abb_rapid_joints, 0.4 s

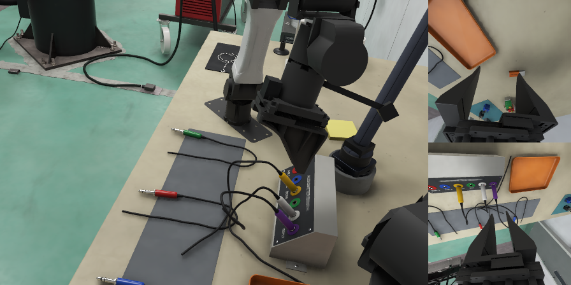R joints 61 14 74 79 103 95, 246 41 186, 31 8 -95, 54 80 24, 26. L joints 1 24 73 82 91 0, 398 298 129, 1 1 -100, 1 100 1, 75. Camera 671 328 582, -52 -60 -61, -80 60 9
T_ROB_R: MoveAbsJ [60.9,14.4,73.8,78.8,103.2,95.1], vmax, fine, tool0;
T_ROB_R: g_MoveTo 25.8;
T_ROB_L: MoveAbsJ [0.7,24.4,72.8,82.2,90.8,0.4], vmax, fine, tool0;
T_ROB_L: g_MoveTo 75.0;

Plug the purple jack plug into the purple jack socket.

T_ROB_R: MoveAbsJ [60.8,14.2,71.9,80.5,103.2,94.8], vmax, fine, tool0;
